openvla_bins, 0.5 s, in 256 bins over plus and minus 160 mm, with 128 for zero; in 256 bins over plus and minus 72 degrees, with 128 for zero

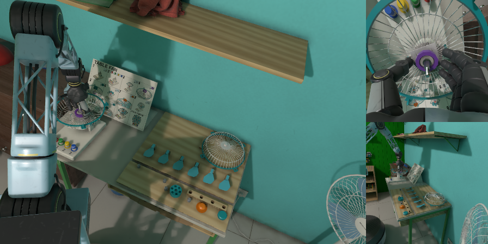R -541 -63 1356, -15 67 72, -69 -59 41, 69, tips 0 -47 176, 30 44 178, 0 45 178, -30 44 178. Camera 1151, 14 -69 -71

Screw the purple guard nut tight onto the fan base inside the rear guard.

128 128 128 142 60 57 115 128 128 128 128 128 128 128 128 128 128 128 128
